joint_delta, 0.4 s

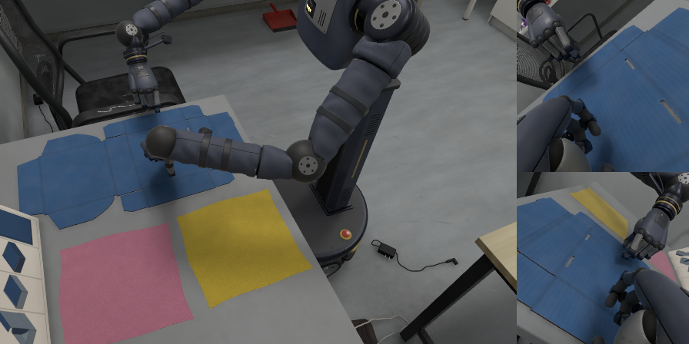R joints 52 37 -64 71 109 -64 -78, 546 -133 832, -1 19 -98, -4 98 19, 22, tips 17 21 106, 17 73 108, 6 43 74, -10 40 66, -21 39 60. L joints 41 20 -38 72 71 -79 -62, 558 90 824, -1 0 -100, -3 100 0, 21, tips 16 -22 106, 17 -72 108, 6 -44 74, -10 -40 66, -21 -39 59. Torso joints 723. Base. Camera 621 798 1633, -27 -58 -77, -93 36 6

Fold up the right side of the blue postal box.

R502482476484452518519500t500500500i500500500m500500500r500500500l500500500 L488495497484495518483501t500500500i499499499m500500500r500500500l500500500 B500500500
